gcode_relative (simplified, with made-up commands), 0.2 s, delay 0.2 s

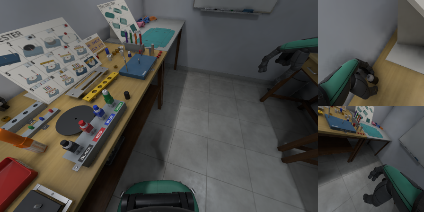R 491 -423 200, 0 0 -100, 98 20 0, 47, tips 15 16 125, 24 77 125, 6 78 125, -9 41 66, -21 39 60. L 513 751 22, 5 3 -100, -75 -66 -6, 35, tips 15 -22 124, 24 -71 126, 7 -71 126, -10 -40 66, -21 -39 60. Base. Camera 168 -3 426, 63 -2 -78, -3 -100 1

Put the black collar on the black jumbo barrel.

T1 G91 G1 X0.0 Y0.0 Z0.0 A0.0 B0.0 C0.0 S46.7
T2 G91 G1 X0.0 Y0.0 Z0.0 A0.0 B0.0 C0.0 S27.7
T2 M100 (thumb) 0.0 -5.5 0.0
T2 M100 (index) -0.4 6.3 0.6
T2 M100 (middle) 0.0 5.8 0.1
